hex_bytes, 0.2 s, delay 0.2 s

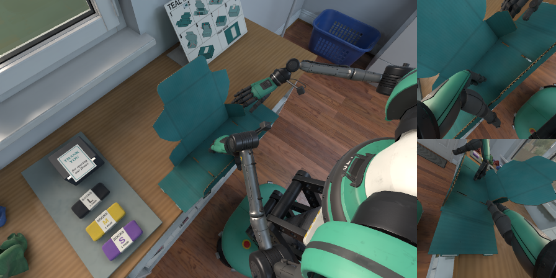R 220 761 554, -15 99 -6, -90 -17 -40, 29, tips 56 104 74, 25 142 98, 5 153 102, -18 144 98, -40 123 85. L 99 731 304, 18 96 -24, 56 -30 -78, 96, tips 14 11 123, 21 -102 125, 4 -107 125, -13 -107 122, -28 -105 102. Base. Camera 1545, 3 89 46, 100 -3 0

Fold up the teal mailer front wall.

9028F082380F7FD8A6B168008008008008008008008008008008008008008008008008008008008008001718188217FB800800800800800800800800800800800800800800800
